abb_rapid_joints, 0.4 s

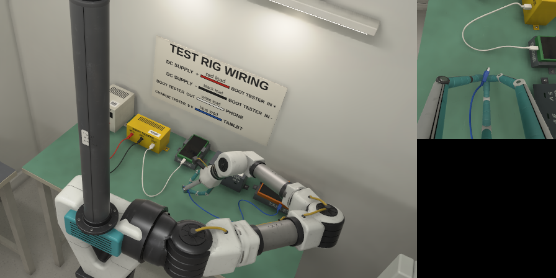R joints 83 51 -102 105 -86 48 -98, 490 -50 73, 11 46 -88, 85 -50 -16, 2, tips 0 -15 198, 5 1 200, -2 2 199. Torso joints 389. Base. Camera -427 -312 1233, 71 18 -68, 38 -91 16
MoveAbsJ [83.5,51.4,-101.5,105.1,-86.5,48.5,-97.9], vmax, fine, tool0;
g_MoveTo 2.0;
Set_thumb [0.0,-14.6,197.5];
Set_index [4.7,1.3,199.8];
Set_middle [-2.2,1.6,198.7];
Set_torso [389.1];
Set_base [0.0,0.0,0.0];

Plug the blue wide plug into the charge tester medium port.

MoveAbsJ [84.2,57.6,-100.9,110.8,-90.7,45.2,-66.2], vmax, fine, tool0;
g_MoveTo 31.7;
Set_thumb [0.0,4.8,190.4];
Set_index [-27.3,-15.8,181.8];
Set_middle [26.0,-15.4,182.6];
Set_base [-0.2,0.1,0.0];
